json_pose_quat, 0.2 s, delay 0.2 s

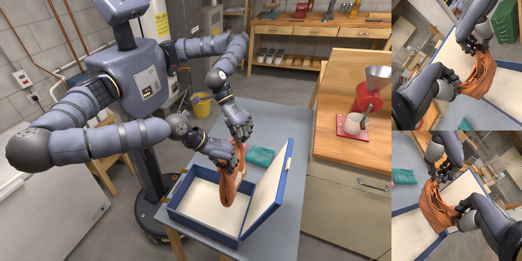R 551 -155 342, 14 1 -99, 79 60 11, 5, tips 17 39 123, 21 58 125, 4 59 125, -12 54 122, -27 55 110. L 540 -29 351, 14 1 -99, -89 45 -12, 2, tips 15 -41 122, 21 -57 124, 4 -58 124, -12 -55 122, -28 -56 109. Base. Camera 737 -539 854, -46 62 -64, 84 53 -9
{"right": {"position": [0.551, -0.155, 0.342], "rotation": [0.058, 0.444, 0.893, 0.035], "gripper": 0.005, "thumb": [0.017, 0.039, 0.123], "index": [0.021, 0.058, 0.125], "middle": [0.004, 0.059, 0.125], "ring": [-0.012, 0.054, 0.122], "little": [-0.027, 0.055, 0.110]}, "left": {"position": [0.540, -0.029, 0.351], "rotation": [0.061, -0.524, 0.849, -0.031], "gripper": 0.002, "thumb": [0.015, -0.041, 0.122], "index": [0.021, -0.057, 0.124], "middle": [0.004, -0.058, 0.124], "ring": [-0.012, -0.055, 0.122], "little": [-0.028, -0.056, 0.109]}, "base": [0.000, 0.000, 0.000]}

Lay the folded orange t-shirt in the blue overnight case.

{"right": {"position": [0.562, -0.173, 0.334], "rotation": [0.058, 0.442, 0.894, 0.035], "gripper": 0.000, "thumb": [0.016, 0.045, 0.121], "index": [0.020, 0.054, 0.123], "middle": [0.004, 0.057, 0.124]}, "left": {"position": [0.550, -0.046, 0.345], "rotation": [0.061, -0.525, 0.849, -0.031], "gripper": 0.000, "thumb": [0.016, -0.044, 0.121], "index": [0.021, -0.056, 0.124]}}
